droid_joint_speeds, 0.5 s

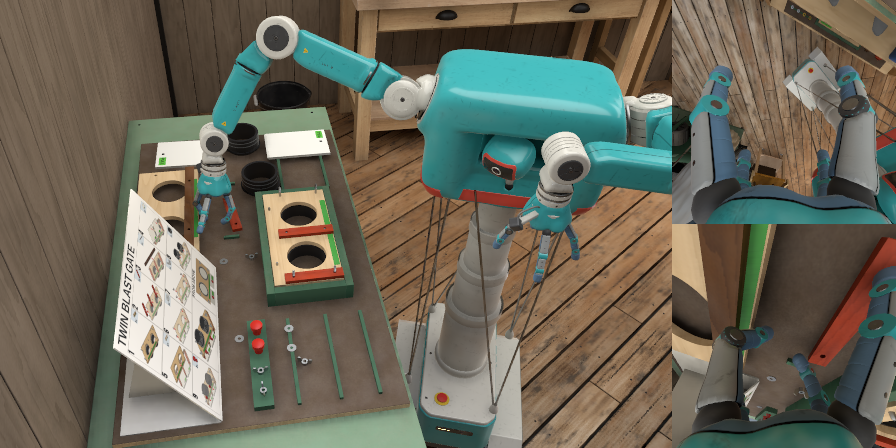R joints 27 117 -92 92 -18 25 26, 194 -717 44, 27 -1 -96, 5 100 1, 35, tips 0 -24 123, 96 0 108, 0 24 123, -92 0 112. L joints 102 32 -68 90 -75 97 -9, 418 27 295, 0 0 -100, 0 -100 0, 126, tips 0 73 123, 73 0 123, 0 -73 123, -73 0 123. Torso joints 483. Base. Camera 1358 -202 1135, -74 -12 -67, -19 98 2

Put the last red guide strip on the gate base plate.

[0.01, -0.01, -0.02, -0.03, 0.04, 0.02, -0.04, 0.72, 0.000, 0.000, 0.000, 0.004, 0.000, -0.004, 0.000, 0.000, 0.000, 0.000, 0.000, 0.000, 0.00, 0.00, 0.00, 0.00, 0.00, 0.00, 0.00, 0.00, 0.000, 0.000, 0.000, 0.000, 0.000, 0.000, 0.000, 0.000, 0.000, 0.000, 0.000, 0.000, 0.000, 0.000, 0.000, 0.000]
